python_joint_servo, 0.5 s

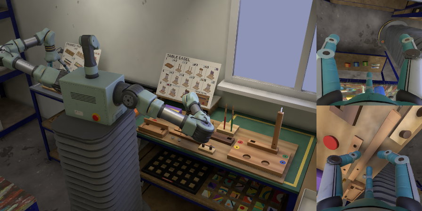R joints -6 71 -4 128 -151 109 10, 329 -424 72, 13 -3 -99, -98 14 -13, 45, tips 0 -31 146, 26 15 146, -26 15 146. L joints 37 113 -18 125 -102 118 -75, 243 459 350, 0 0 -100, 48 -88 0, 142, tips 0 82 147, 71 -41 147, -71 -41 147. Torso joints 376. Base. Camera -1095 -900 1131, 78 38 -50, 42 -91 -3
right.servo_j([-0.098, 1.240, -0.064, 2.233, -2.639, 1.895, 0.174])
right.gripper.move(0.045)
right.move_thumb(0.000, -0.031, 0.146)
right.move_index(0.026, 0.015, 0.146)
right.move_middle(-0.026, 0.015, 0.146)
left.servo_j([0.649, 1.974, -0.314, 2.189, -1.784, 2.058, -1.316])
left.gripper.move(0.142)
left.move_thumb(0.000, 0.082, 0.147)
left.move_index(0.071, -0.041, 0.147)
left.move_middle(-0.071, -0.041, 0.147)
torso.move(0.376)
base.move(0.000, 0.000, 0.000)

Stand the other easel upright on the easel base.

right.servo_j([-0.091, 1.234, -0.084, 2.212, -2.626, 1.884, 0.195])
left.servo_j([0.650, 1.973, -0.315, 2.189, -1.785, 2.057, -1.315])
